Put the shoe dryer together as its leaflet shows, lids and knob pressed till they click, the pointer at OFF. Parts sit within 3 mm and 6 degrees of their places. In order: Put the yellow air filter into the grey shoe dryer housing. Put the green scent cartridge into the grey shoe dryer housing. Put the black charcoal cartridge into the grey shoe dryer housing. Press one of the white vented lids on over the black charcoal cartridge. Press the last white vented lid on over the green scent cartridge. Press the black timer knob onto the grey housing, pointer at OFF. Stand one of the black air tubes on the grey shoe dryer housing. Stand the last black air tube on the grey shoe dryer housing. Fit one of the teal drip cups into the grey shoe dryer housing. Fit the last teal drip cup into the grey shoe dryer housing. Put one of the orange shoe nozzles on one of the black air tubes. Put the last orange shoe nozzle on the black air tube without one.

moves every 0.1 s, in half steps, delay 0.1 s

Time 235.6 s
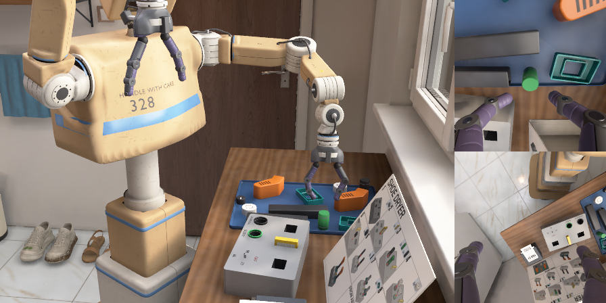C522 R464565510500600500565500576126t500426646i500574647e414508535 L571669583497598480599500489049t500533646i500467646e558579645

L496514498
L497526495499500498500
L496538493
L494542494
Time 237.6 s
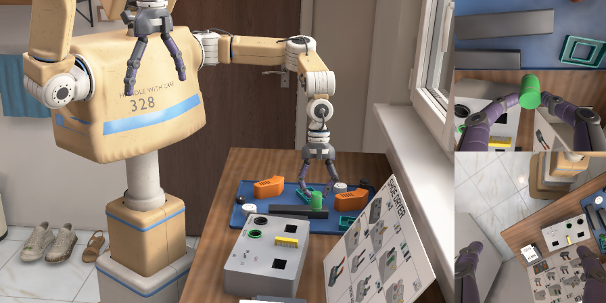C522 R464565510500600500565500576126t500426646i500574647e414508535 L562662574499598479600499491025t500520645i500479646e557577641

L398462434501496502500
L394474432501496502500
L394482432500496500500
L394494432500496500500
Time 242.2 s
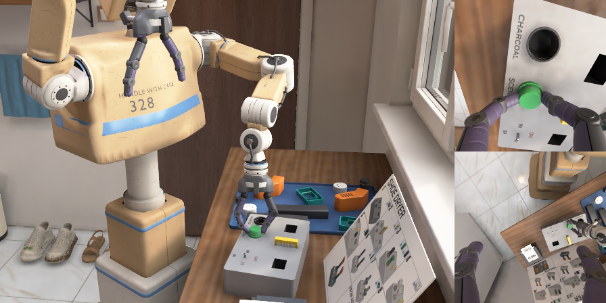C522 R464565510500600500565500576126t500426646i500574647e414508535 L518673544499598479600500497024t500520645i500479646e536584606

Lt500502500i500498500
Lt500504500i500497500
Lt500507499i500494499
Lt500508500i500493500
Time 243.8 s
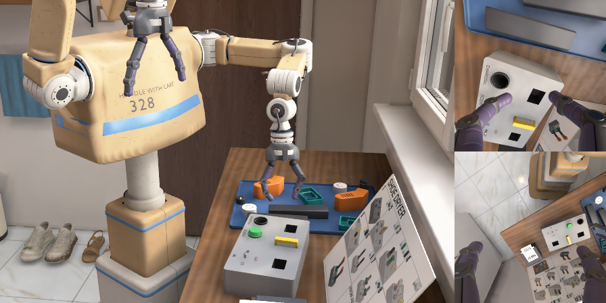C522 R464565510500600500565500576126t500426646i500574647e414508535 L541659567502598480599501513050t500534646i500467647e553576630

L588492588502480499500e520494587
L586494589500480500500e514496589
L588498588500478500500
L587500586502478499500
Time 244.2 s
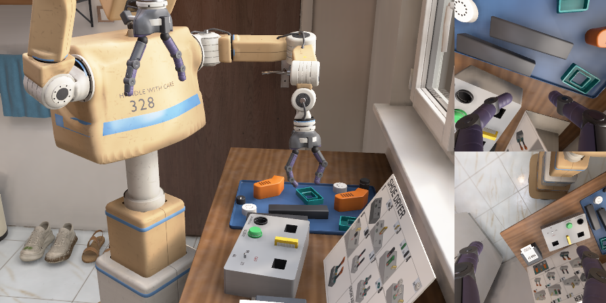C522 R464565510500600500565500576126t500426646i500574647e414508535 L560658586505598481596501528050t500534646i500467647e559575651

L589504587502478499500
L588504585502480499500
L587506586501480497500
L586508584499480498500
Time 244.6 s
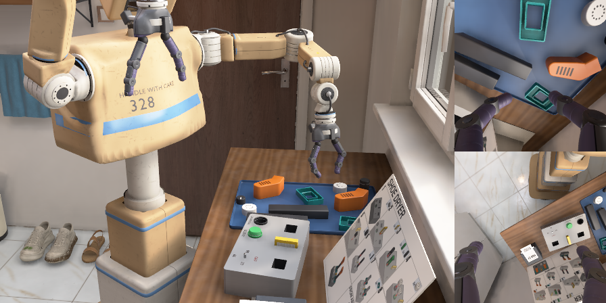C522 R464565510500600500565500576126t500426646i500574647e414508535 L579659605508598482591501542050t500534646i500467647e559575666

L586512584499480498500
L586514584501480497500
L583516579501482497500
L582522578501484497500
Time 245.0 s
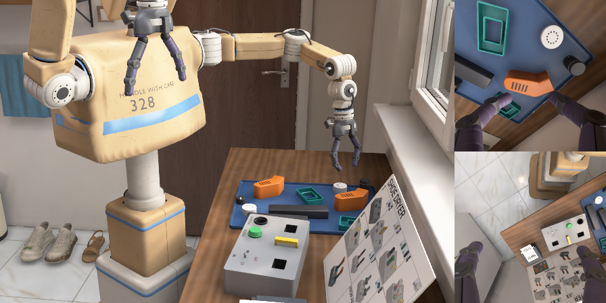C522 R464565511500600500565500576126t500426646i500574647e414508535 L598662623510598483584501555050t500534646i500467647e557577674

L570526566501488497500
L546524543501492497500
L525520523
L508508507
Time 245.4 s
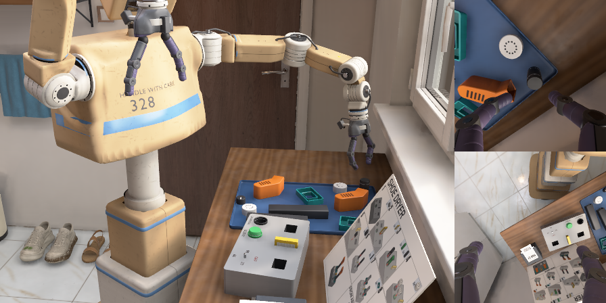C522 R464565510500600500565500576126t500426646i500574647e413508535 L613668637512598484578501562050t500534646i500467647e558580670

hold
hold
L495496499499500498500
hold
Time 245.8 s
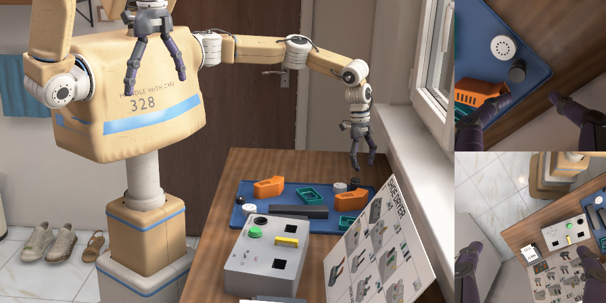C522 R464565510500600500565500576126t500426646i500574647e413508535 L614669638513598484578500563050t500534646i500467647e558581669

L486498499
L468500500e497492527
L461512500
L468536497
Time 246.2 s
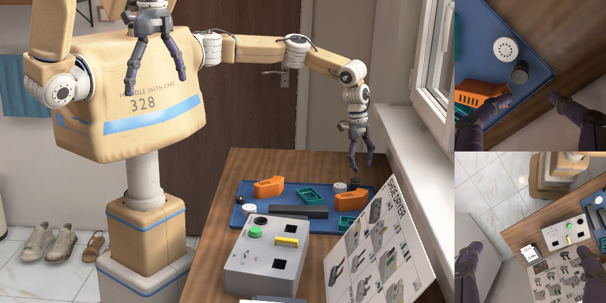C522 R464565510500600500565500576126t500426646i500574647e414508535 L612670637513598484578500563050t500534646i500467647e557581673

L481550495
L493546495
L498530497t500489500i500511500
L496516498499500498500t500488500i500512500
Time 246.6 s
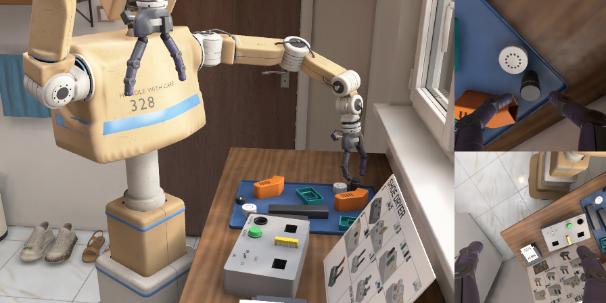C522 R464565510500600500565500576126t500426646i500574647e414508535 L608679637513598484578500563050t500534646i500467647e557585674

Lt500487500i500512500
Lt500492500i500509500
L497496499t500492497i500511496
Lt500482492i500527488
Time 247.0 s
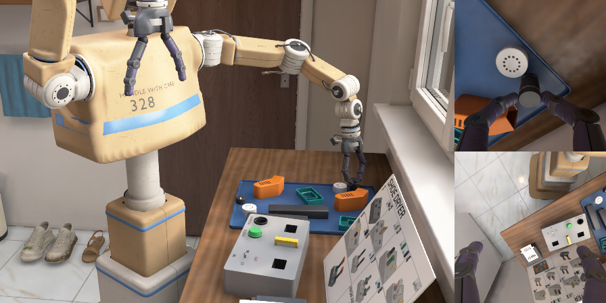C522 R464565510500600500565500576126t500426646i500574647e414508535 L608682637513598484578500563028t500522647i500477647e557586673

Lt500473486i500540478
Lt500472486i500540478
Lt500472486i500541477
L496494500
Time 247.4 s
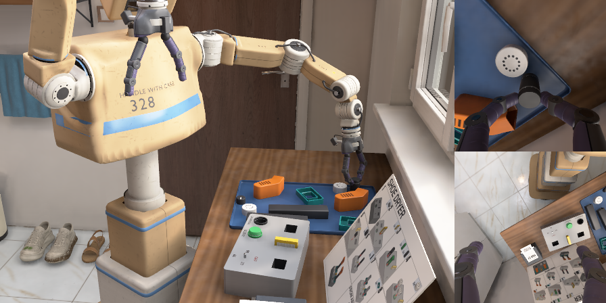C522 R464565510500600500565500576126t500426646i500574647e414508535 L608682636513598484578500563025t500520645i500478646e557586673

L495494499t500473487
hold
hold
hold
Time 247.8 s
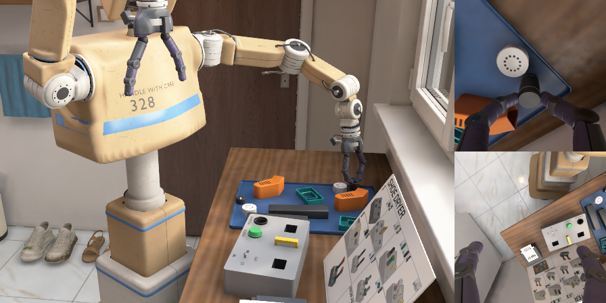C522 R464565510500600500565500576126t500426646i500574647e414508535 L608682636514598484578500563024t500520645i500478646e557586673

L496476500
L495454499
L480432486500504500500
L460422470501510502500
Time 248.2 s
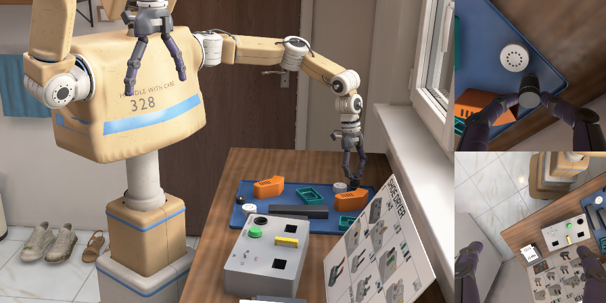C522 R464565510500600500565500576126t500426646i500574647e414508535 L607676636514598483578500562024t500520645i500478646e557584675

L440426452501514502500
L425440437501518502500
L415454429501520502500
L410462425501522502500
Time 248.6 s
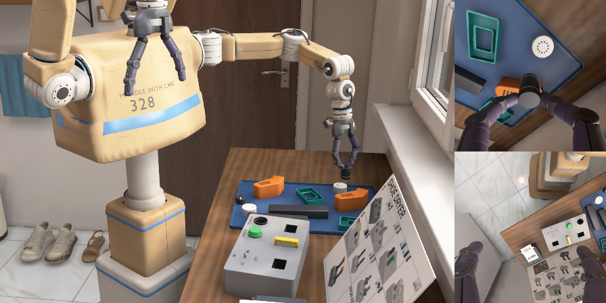C522 R464565510500600500565500576126t500426646i500574647e414508535 L595662625512598482584499554024t500520645i500478646e556578679

L409468423501522502500e510482464
Re506502503 L409476423501522502500
L407480422501524502500
L407484422501524502500
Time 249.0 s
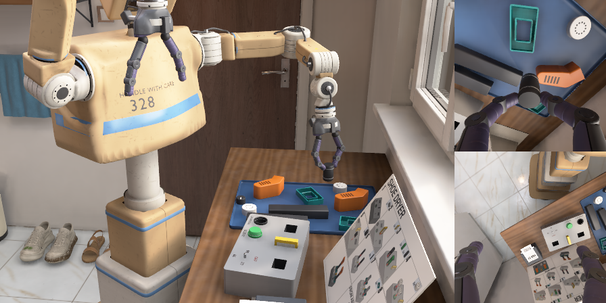C522 R464565510500600500565500576126t500426646i500574647e414508535 L577657609509598482592499540024t500520645i500478646e557574673

L409486423501524502500
L406488421499524503500
L407490422499524503500e500494419
L409494423499522503500e492482414
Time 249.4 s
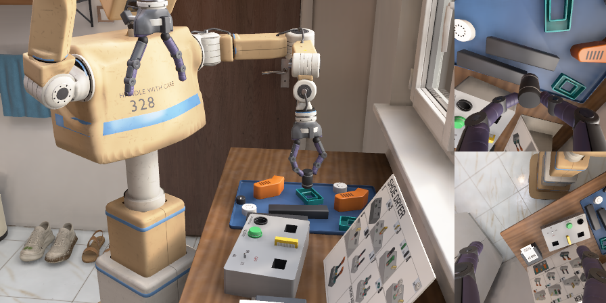C522 R464565510500600500565500576126t500426646i500574647e414508535 L558654592505598481597500523024t500520645i500478646e559574659

Re508504502 L409496423498522501500e485478407
L410500425500522500500e480490405
L410502425498520501500e474500407
L412508428498518501500
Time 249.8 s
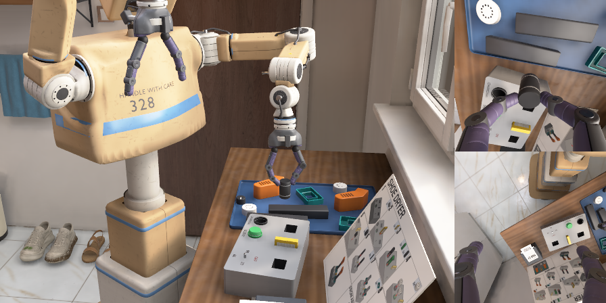C522 R464565510500600500565500576126t500426646i500574647e414508535 L539655576502598480600500507024t500520645i500478646e556570639

L425510437497514499500
L440516452498512501500
L461516469
L477516483
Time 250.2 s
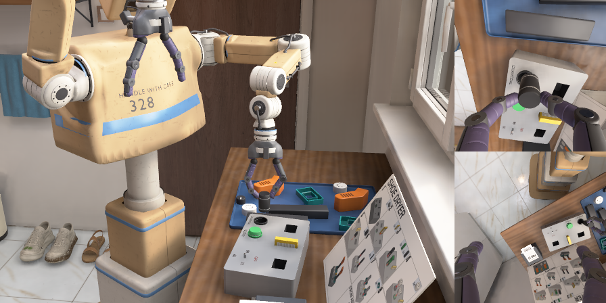C522 R464565510500600500565500576126t500426646i500574647e414508535 L525658563499598480600501497024t500520645i500478646e550573623

L490508494
hold
L498498501499502498500
hold
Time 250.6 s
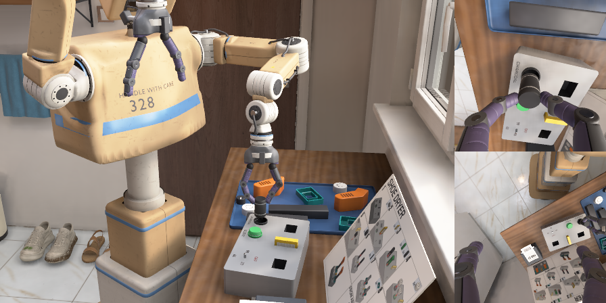C522 R464565510500600500565500576126t500426646i500574647e414508535 L523660561499598479600501497024t500520645i500478646e548574620

hold
hold
hold
L500498504
hold
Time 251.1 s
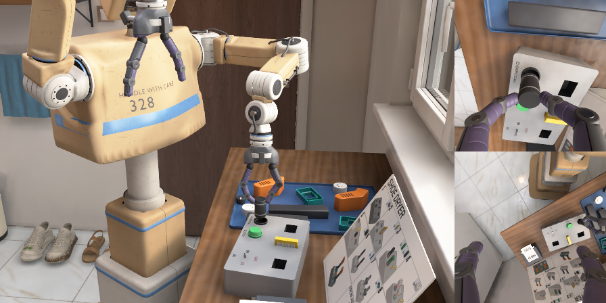C522 R464565510500600500565500576126t500426646i500574647e414508535 L523660561499598479600500496024t500520645i500478646e548574620

L500498504
hold
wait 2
L498500501
L499504498
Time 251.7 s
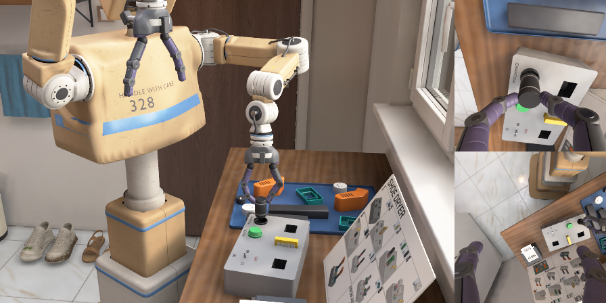C522 R464565510500600500565500576126t500426646i500574647e414508535 L523660562499598479600500496024t500520645i500478646e548575620

L499506498
L499508498499500503500
L499508498
L498508501
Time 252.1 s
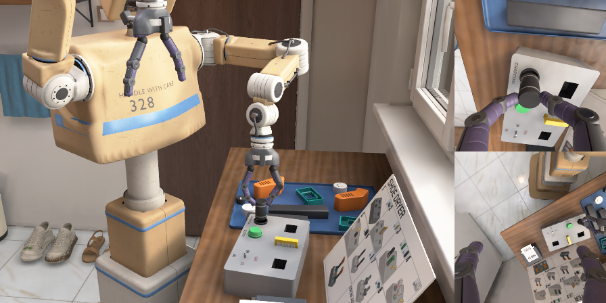C522 R464565510500600500565500576126t500426646i500574647e414508535 L523662561498598479600501496024t500520645i500478646e548576620

L498508501
L498508501
L498508501
L499508503
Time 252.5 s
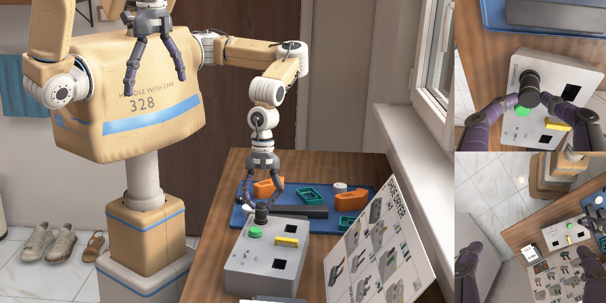C522 R464565510500600500565500576126t500426646i500574647e414508535 L524664561498598479600501496024t500520645i500478646e548577620

L499508503
L498508501
L498508501
L497508502
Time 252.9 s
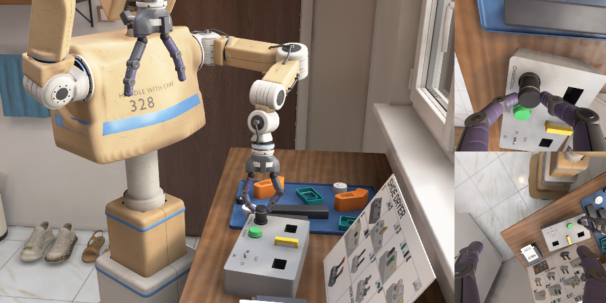C522 R464565510500600500565500576126t500426646i500574647e414508535 L524667561498598479600501496024t500520645i500478646e548579620

L497508502
L498508501
L498508501
L498508501
